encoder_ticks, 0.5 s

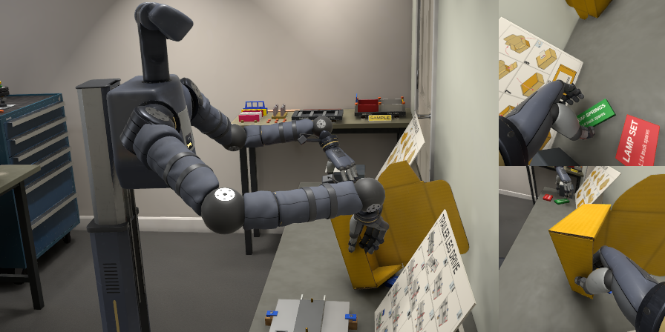R joints 58 48 -58 74 107 -74 -39, 550 -235 116, -31 18 -93, 49 87 0, 0, tips 16 41 124, 22 53 126, 3 52 125, -13 50 122, -27 50 109. L joints 28 49 -17 79 81 -74 -53, 549 380 59, 0 0 -100, -60 80 0, 64, tips 15 -7 124, 21 -86 125, 4 -86 126, -12 -87 122, -27 -89 109. Torso joints 713. Base. Camera 447 -1646 736, -9 96 -28, 100 8 -6
2706,2592,1385,2892,3267,1203,1610,0,16,41,124,22,53,126,3,52,125,-13,50,122,-27,50,109,2362,2608,1851,2945,2968,1207,1443,64,15,-7,124,21,-86,125,4,-86,126,-12,-87,122,-27,-89,109,713,0,0,2048

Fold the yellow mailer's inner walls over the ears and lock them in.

2669,2691,1344,3194,3036,1379,1822,0,20,76,103,19,31,115,4,43,120,-12,46,119,-27,50,109,2362,2608,1851,2944,2968,1207,1443,64,15,-7,124,21,-86,125,4,-86,126,-12,-87,122,-27,-89,109,713,0,0,2048
